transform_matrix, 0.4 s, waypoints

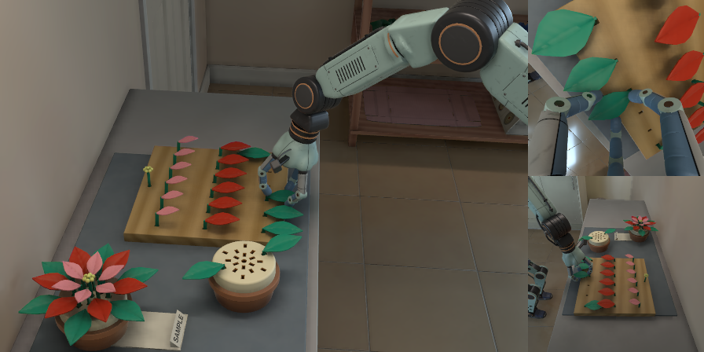R 546 -301 55, 24 1 -97, 53 -84 12, 45, tips 0 -31 147, 25 15 147, -27 15 147. Base. Camera 514 913 976, 5 -81 -59, -100 -7 2
matrix: 0.817 0.526 0.236 0.546 0.539 -0.842 0.009 -0.301 0.203 0.120 -0.972 0.055; gripper: 0.045; thumb: 0.000 -0.031 0.147; index: 0.025 0.015 0.147; middle: -0.027 0.015 0.147
base: 0.000 0.000 0.000

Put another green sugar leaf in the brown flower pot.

gripper: 0.028; thumb: 0.000 -0.027 0.146; index: 0.025 0.014 0.147; middle: -0.023 0.014 0.146
